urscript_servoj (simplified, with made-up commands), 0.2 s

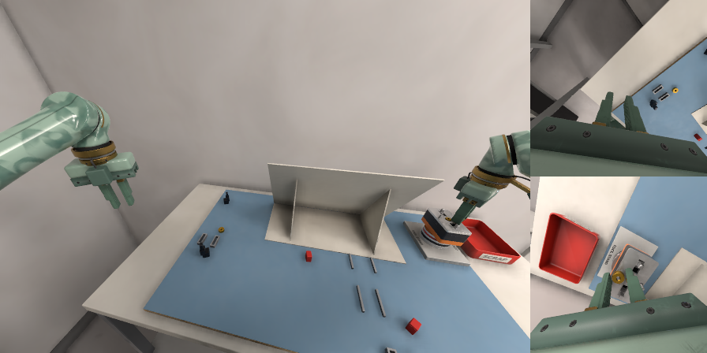R joints 100 72 -87 58 -130 116 107, 472 -627 130, -1 0 -100, -35 94 0, 26. L joints 98 41 -68 76 139 -142 -77, 576 298 209, 0 0 -100, 25 -97 0, 20. Torso joints 288. Base. Head -8 31. Camera 176 -13 496, 85 -12 -52, -14 -99 0
right: servoj([1.7528, 1.2611, -1.5125, 1.0185, -2.2766, 2.0173, 1.8739])
right: rq_move(195)
left: servoj([1.7138, 0.7094, -1.1917, 1.3189, 2.4272, -2.4790, -1.3366])
left: rq_move(208)
set_torso([0.288])
set_base([0.000, 0.000, 0.0000])
set_head([-0.1394, 0.5422])

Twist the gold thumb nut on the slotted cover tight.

right: servoj([1.7787, 1.2588, -1.5510, 1.0169, -2.2598, 2.0057, 1.3927])
